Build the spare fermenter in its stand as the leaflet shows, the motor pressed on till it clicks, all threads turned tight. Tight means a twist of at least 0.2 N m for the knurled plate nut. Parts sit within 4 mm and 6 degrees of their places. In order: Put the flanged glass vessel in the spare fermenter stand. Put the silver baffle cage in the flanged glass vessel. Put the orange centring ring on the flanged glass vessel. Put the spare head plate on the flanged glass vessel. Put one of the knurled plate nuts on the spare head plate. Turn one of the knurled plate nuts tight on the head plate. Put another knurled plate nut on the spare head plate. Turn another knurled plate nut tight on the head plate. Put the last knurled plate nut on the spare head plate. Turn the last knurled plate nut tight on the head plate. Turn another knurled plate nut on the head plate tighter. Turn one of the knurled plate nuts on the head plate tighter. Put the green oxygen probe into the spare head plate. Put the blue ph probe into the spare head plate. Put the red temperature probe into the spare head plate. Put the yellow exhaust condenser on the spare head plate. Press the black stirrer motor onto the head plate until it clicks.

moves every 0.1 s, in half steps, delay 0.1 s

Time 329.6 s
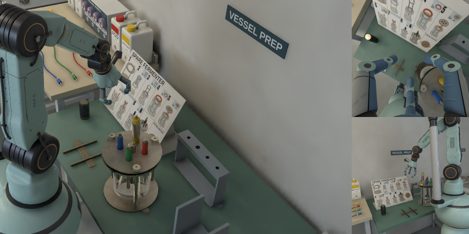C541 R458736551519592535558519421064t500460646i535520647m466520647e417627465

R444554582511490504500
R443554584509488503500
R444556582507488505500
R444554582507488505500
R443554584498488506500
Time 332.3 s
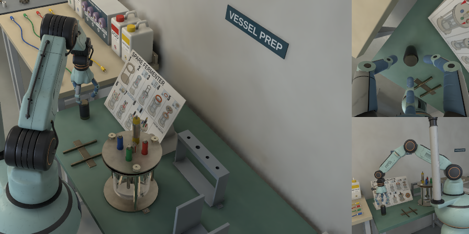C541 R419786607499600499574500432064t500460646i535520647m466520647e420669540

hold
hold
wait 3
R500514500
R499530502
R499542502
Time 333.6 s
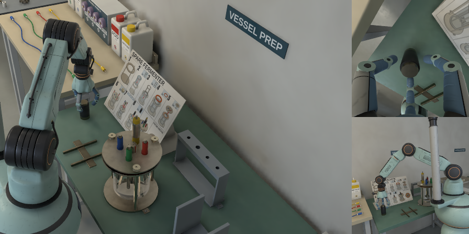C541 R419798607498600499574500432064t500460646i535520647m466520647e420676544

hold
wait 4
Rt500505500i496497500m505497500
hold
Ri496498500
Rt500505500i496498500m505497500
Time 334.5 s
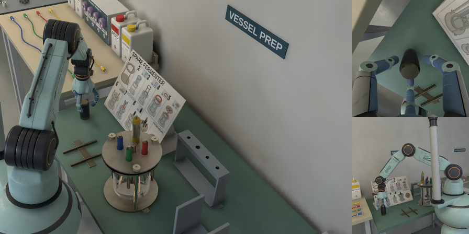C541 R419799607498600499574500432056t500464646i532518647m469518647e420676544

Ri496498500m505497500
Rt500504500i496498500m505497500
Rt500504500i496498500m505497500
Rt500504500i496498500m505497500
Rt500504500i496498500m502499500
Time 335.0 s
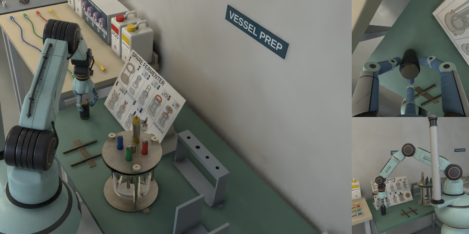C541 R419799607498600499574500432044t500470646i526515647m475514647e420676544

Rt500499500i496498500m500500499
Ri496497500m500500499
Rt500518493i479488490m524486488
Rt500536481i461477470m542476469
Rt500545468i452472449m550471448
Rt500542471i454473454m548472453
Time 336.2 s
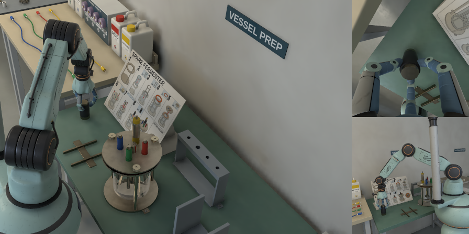C541 R419799607499600499574500432036t500474645i522513646m478514646e420676544

R503448492t500542471
R510428484
R519416469
R529418449497498501500
R538422435
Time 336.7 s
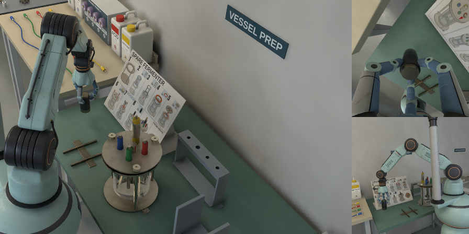C541 R422784603499600499574500432036t500474645i521513646m478514646e421665537

R542430428
R543434426500498500500
R545434425
R543436424498498499500
R544438422
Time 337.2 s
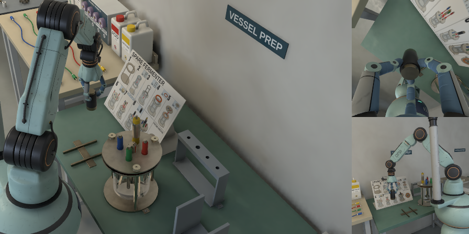C541 R433765584498600499575501434036t500474645i521513646m478514646e426647518

R546438423498498499500
R546436423
R546436423498498499500
R546438423498496499500
R546436423
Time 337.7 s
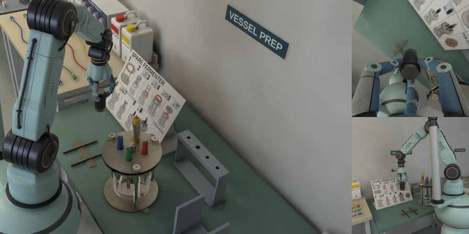C541 R445748563498600499576501435036t500474645i521513646m478514646e427634496

R546436423
R544436422499498497500
R545436420
R546436423498498499500
R546436423498498499500
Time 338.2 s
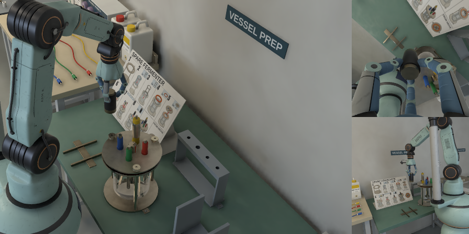C541 R457732542498600499577501437036t500474645i521513646m478514646e422628475

R546436423498498499500
R546438423498498499500
R547440421498498499500
R547442421
R546456423497498497500
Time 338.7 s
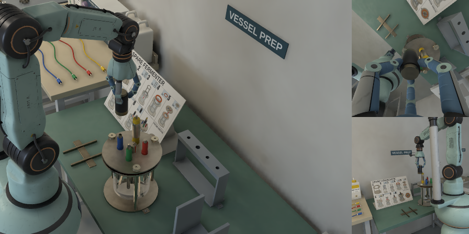C541 R470715520498600499578501438036t500474645i521513646m478514646e413627462

R544482429
R533516448
R519548477
R506568494
R502572501
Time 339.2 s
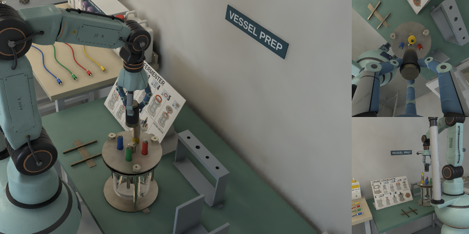C541 R479715505498600499579501439036t500474645i521513646m478514646e410627461

R502564501500500500500
R500554500
R500536500
R500512500t500541472i453473452m548469448
hold
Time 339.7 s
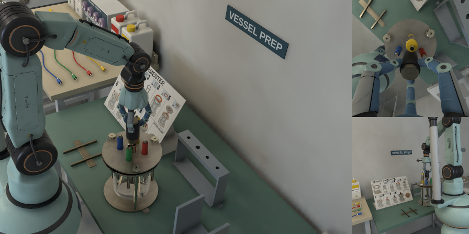C541 R479732505498600498579501439036t500474645i521513646m478514646e416627465

hold
hold
hold
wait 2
R500508500
R500520500
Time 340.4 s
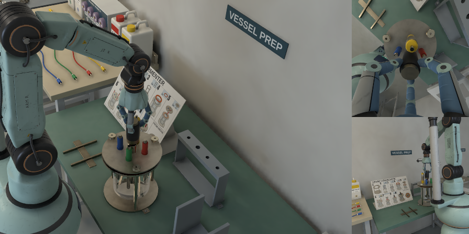C541 R479732505498600498579500439036t500474645i521514645m478514646e416627465

R502522501
R500518500
R500516500
R500512500
R500506500
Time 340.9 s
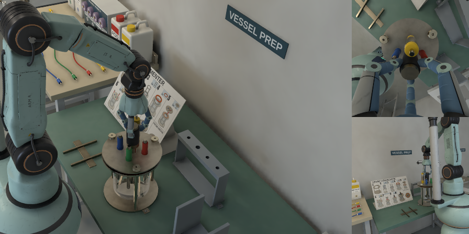C541 R479738505498600498579501439036t500474645i521514646m478514646e419627467

hold
R500498500
hold
hold
hold
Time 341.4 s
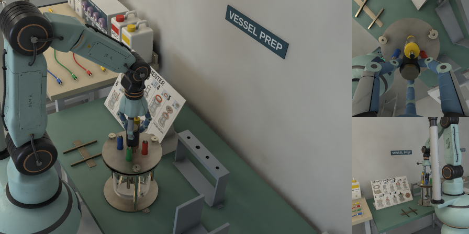C541 R479739505498600498579501439036t500474645i521514646m478514646e420627468

hold
hold
R500498500
R500504500
R500512500
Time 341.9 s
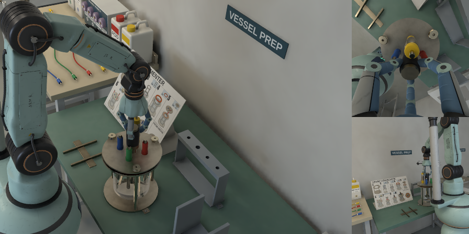C541 R479739505498600498579501439036t500474645i521514646m478514646e420627468

R500516500
R500518500
R500524500
R500528500t500542471i454472453m549471451
R500528500
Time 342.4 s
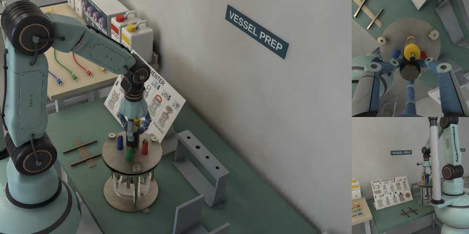C541 R479741505498600499579500439036t500474645i521514645m477514645e421627468

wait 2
R500518500
R500508500
R500498500
R500492500
R500490500
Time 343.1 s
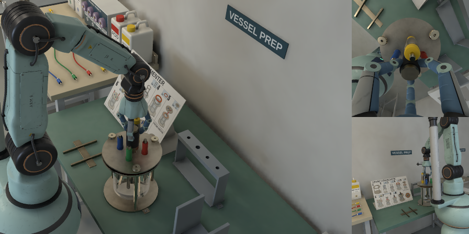C541 R479741505498600498579501439036t500474644i521514645m478514645e421627468

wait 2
R500494500t500524489i471482482m531482482
Rt500501500i499500500m501500500
Rt500498500i501501500m499501500
Rt500496500i503502500m497502500
Rt500491500i510505500m492504500
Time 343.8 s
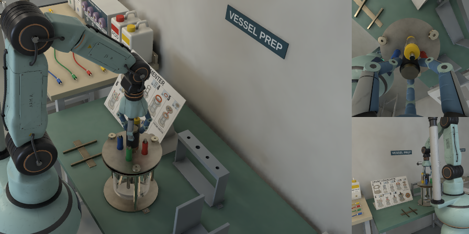C541 R479740505498600498579500439041t500471645i523515646m475516647e420627468

Rt500488501i512506500m490505500
Rt500493501i509504500m492503500
Ri504501500m497501500
hold
hold
R500490500
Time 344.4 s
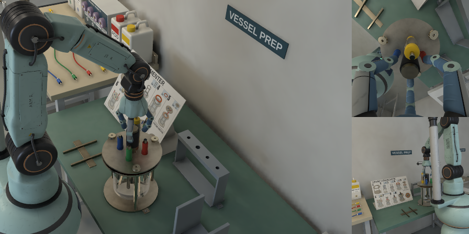C541 R479740505498600498579500439062t500461646i533520646m466520647e420627468

R500472500
R498452499
R498434499
R498424499
R500422500
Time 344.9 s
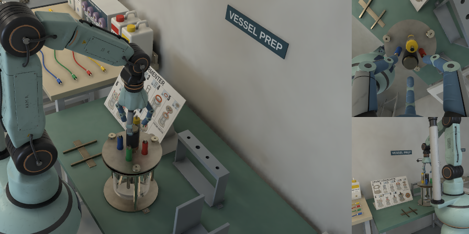C541 R479730505498600499579500439062t500462646i533520646m466519647e415627465

R500432500
R500448500
R500470500
hold
hold
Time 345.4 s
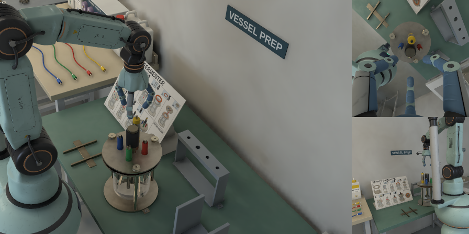C541 R479714505498600499579500439062t500462646i533520646m467519647e410627461

hold
R500500500
hold
hold
hold
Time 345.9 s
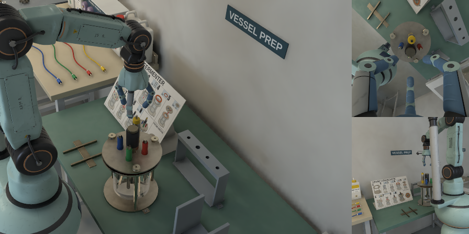C541 R479713505498600498579500439062t500462646i533520646m467519647e410627461

hold
hold
hold
hold
hold
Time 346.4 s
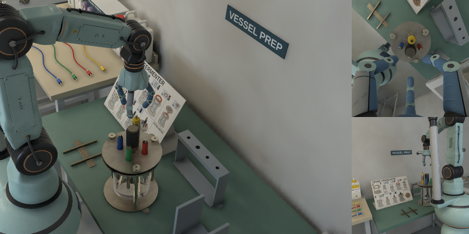C541 R479713505498600498579500439062t500462646i533520646m467519647e410627461

done
